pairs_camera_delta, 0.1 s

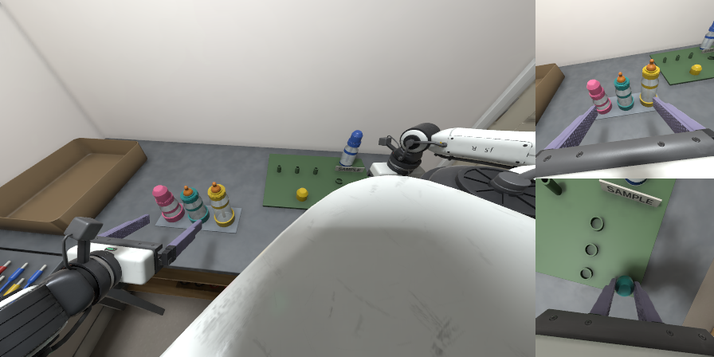R 364 83 613, 0 70 72, 100 -3 3, 40. L -240 111 441, 10 -18 98, 99 8 -8, 128. Base. Head -47 45. Camera 526, 0 -70 -71

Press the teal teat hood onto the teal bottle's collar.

R: position x=+0 y=+0 z=+0 grip=-9 | L: position x=+0 y=+0 z=+0 | base forward=+0 left=+0 turn_left=+0.0 | head pan=+0.1 tilt=+0.0
